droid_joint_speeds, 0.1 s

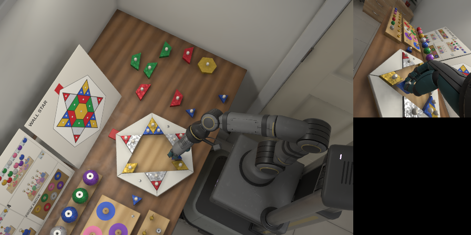R joints -13 -17 -5 136 45 40 -79, 359 133 59, 4 4 -100, 55 83 5, 4, tips 13 29 104, 20 45 105, 5 47 105. Torso joints 383. Base. Camera 324 559 1461, 7 -37 -93, -90 -43 11

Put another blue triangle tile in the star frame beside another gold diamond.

[-0.03, 0.07, -0.05, 0.07, 0.12, -0.08, -0.17, 1.00, 0.000, 0.000, 0.000, 0.000, 0.000, 0.000, 0.000, 0.000, 0.000, 0.000, 0.000, 0.000, 0.00]
